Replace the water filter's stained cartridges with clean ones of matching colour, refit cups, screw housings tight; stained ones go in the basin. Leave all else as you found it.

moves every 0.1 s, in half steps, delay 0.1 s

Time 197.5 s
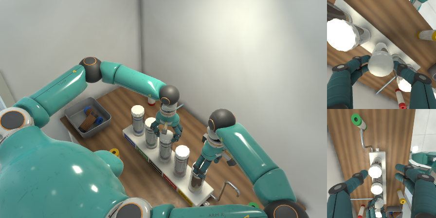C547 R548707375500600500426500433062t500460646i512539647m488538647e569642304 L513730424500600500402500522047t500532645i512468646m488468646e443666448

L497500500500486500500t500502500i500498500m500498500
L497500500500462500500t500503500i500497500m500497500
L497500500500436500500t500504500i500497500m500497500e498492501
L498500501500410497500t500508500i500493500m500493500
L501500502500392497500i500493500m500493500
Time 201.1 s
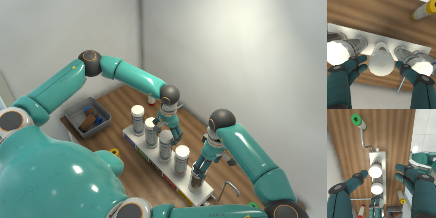C547 R548707375500600500426500433062t500460646i512539647m488538647e569642304 L514730424500600500422500563060t500539646i512462647m488462647e444658447

L498500504500506500500t500494499i500505500m500505500
L500500503500512500500t500479493i500517496m500516496
L498502501500522500500t500463484i500530490m500529490
L498500501500542500500t500459480i500535488m500534488
L498500501501564502500t500459480i500537487m500535488
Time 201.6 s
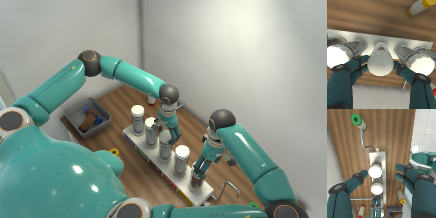C547 R548707375500600500426500433062t500460646i512539647m488538647e569642304 L514731424501600500432501573047t500531645i512466647m488467646e443658448

L500500500501588502500t500460481i500536487m500534488
L497500500501604502500t500462482i500535488
L497500500501612502500t500462483m500533489
L497500500501616502500t500463483i500534488
L494500499502616503500i500534489
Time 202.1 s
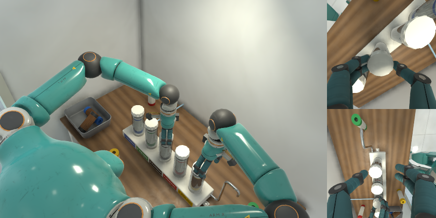C547 R549707375500600500426500433062t500460646i512539647m488538647e569642304 L514731424501600499515501599047t500531645i512467646m488467646e443660448

L494500499502616503500t500463484i500533489m500532490
L494500502501614502500
L494500502501616502500
L494500502501616502500
L494500502501614502500
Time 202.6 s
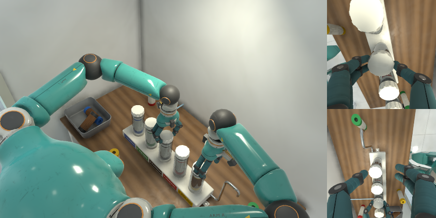C547 R549707375500600500426500433062t500460646i512539647m488538647e569642304 L514731424500600499595500532047t500532645i512467646m488468646e443663448

L492500503501614502500
L494500505501616502500
L495500504501614502500
L495500504501614502500t500462484i500530490m500529490
L495500504501614502500
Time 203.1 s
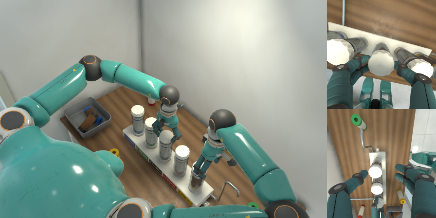C547 R549707375500600500426500433062t500460646i512539647m488538647e569642304 L514731423500600499573499431047t500532645i512468646m488469646e443664448

L497500502501614502500
L497500502501616502500
L497500502501616502500
L497500502501616502500
L498500501501614502500
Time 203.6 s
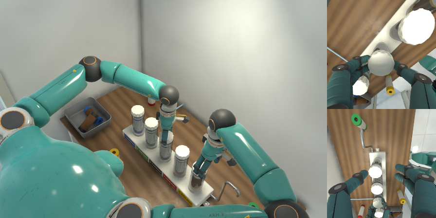C547 R549707375500600500426500433062t500460646i512539647m488538647e569642304 L513731424500600499473499404047t500532645i512468646m488469646e443665449

L498500501501614502500
L497500500501616502500e500494500
L499500498501616502500
L499500498501612502500i500532489m500530490
L498500497500596500500
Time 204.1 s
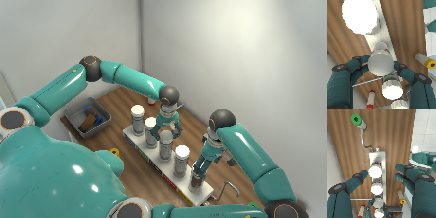C547 R549707375500600500426500433062t500460646i512539647m488538647e569642304 L513731424500600500402500478047t500532645i512467646m488468646e443665448

L498500497498574501500
L498500497498542501500
hold
hold
hold
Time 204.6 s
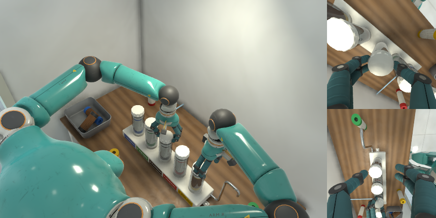C547 R549707375500600500426500433062t500460646i512539647m488538647e569642304 L514731424501600500403501523047t500532645i512467646m488468646e442666449

L498500497501498502500t500480494i500517496m500516496
L499500498501496502500t500501500i500501500m500501500
L500500500500492500500t500502500i500499500m500499500
L501500502500484500500t500503500i500498500m500498500
L501500502500462500500t500503500i500497500m500497500
L500500500500436500500t500507500i500493500m500493500
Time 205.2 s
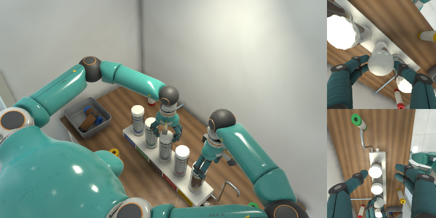C547 R548707375500600500426500433062t500460646i512539647m488538647e569642304 L514731424500600500401500517052t500535645i512465647m488466647e443666448

L500500500499410498500t500507500
L500500500500394497500i500496500
L500500500500386497500
L500498500499384498500
L500498500500384500500t500500501
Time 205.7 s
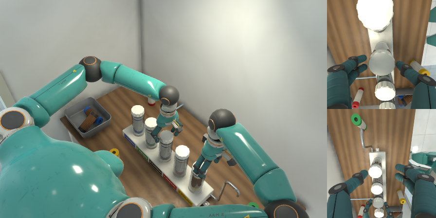C547 R548707375500600500426500433062t500460646i512539647m488538647e569642304 L514731424500600500422500437066t500542645i512459647m488459647e443666449

L500500500502386499500
L500502500500386497500
L500500500500384497500e500492500
L500500500499384498500
L500500500500386500500
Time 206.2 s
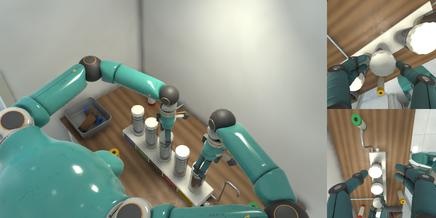C547 R548707375500600500426500433062t500460646i512539647m488538647e569642304 L514731424500600500520500402066t500542646i512459647m488459647e443665448

L500500500500384500500
L500500500500384497500
L500500500500384497500
L500500500499384498500
L500500500500386500500
